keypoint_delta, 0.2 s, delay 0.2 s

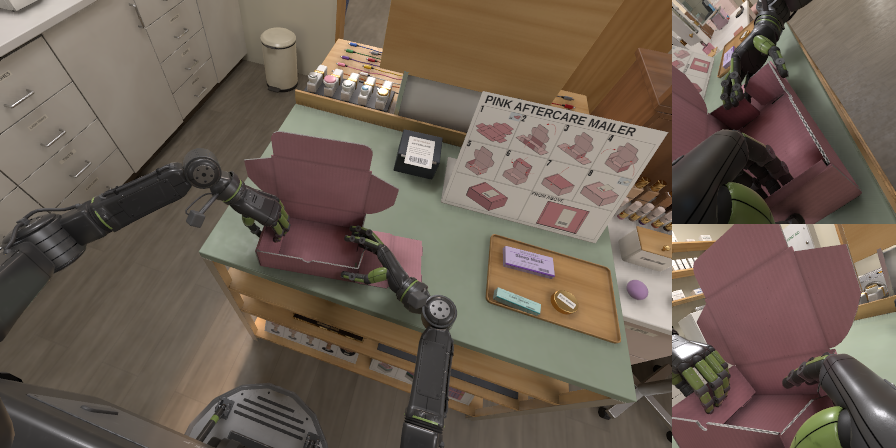R 67 672 341, -90 39 18, 7 -29 96, 83, tips 21 16 126, 21 100 125, 6 128 119, -2 116 116, -28 96 106. L -128 677 410, 4 100 0, -99 3 17, 23, tips 15 -30 123, 21 -68 125, 4 -68 125, -13 -67 122, -28 -66 109. Base. Camera 1580, 5 83 55, 100 -5 0

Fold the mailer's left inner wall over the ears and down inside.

R501513503498488507497508482t500503500i500500500m497495502r499499501l500499500 L501503502513499496472501503t500494499i500507499m500506499r500501500l500504500 B500500500
